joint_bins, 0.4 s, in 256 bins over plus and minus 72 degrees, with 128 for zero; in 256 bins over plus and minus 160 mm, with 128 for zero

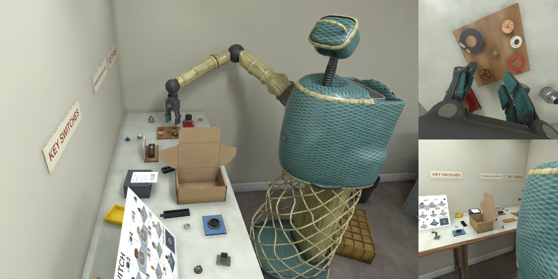R joints 129 63 35 99 -76 -69 -27, 710 -527 72, 0 -1 -100, 79 -62 0, 57. Torso joints 638. Base. Camera 806 1048 850, -18 -85 -50, -98 18 5

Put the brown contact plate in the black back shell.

127 128 127 128 128 130 128 130 128 128 128 128
